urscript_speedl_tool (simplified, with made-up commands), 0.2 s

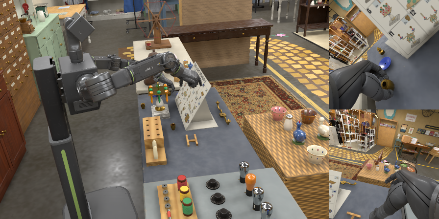R 80 563 1314, 5 87 48, 99 0 -11, 53, tips 12 -5 104, 12 84 105, 5 37 62, -8 34 55, -18 33 50. L -32 936 2069, 0 100 0, -100 0 -10, 26, tips 13 -19 105, 20 -57 106, 5 -58 106, -8 -34 56, -18 -33 50. Base. Camera 961, -3 46 89, 100 7 0

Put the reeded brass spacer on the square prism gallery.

right: speedl(in_tool([0.000, 0.000, 0.000, 0.00, 0.00, 0.00]), a=5)
right: rq_move(88)
right: set_thumb([0.000, 0.000, 0.000])
right: set_index([0.000, 0.000, 0.000])
right: set_middle([0.000, 0.000, 0.000])
right: set_ring([0.000, 0.000, 0.000])
right: set_little([0.000, 0.000, 0.000])
left: speedl(in_tool([0.000, 0.000, 0.000, 0.00, 0.00, 0.00]), a=5)
left: rq_move(228)
left: set_thumb([0.005, -0.065, -0.022])
left: set_index([-0.005, 0.031, -0.013])
left: set_middle([0.000, 0.029, -0.013])
left: set_ring([0.000, 0.000, -0.016])
left: set_little([0.005, 0.000, -0.009])
set_base([0.000, 0.000, 0.00])
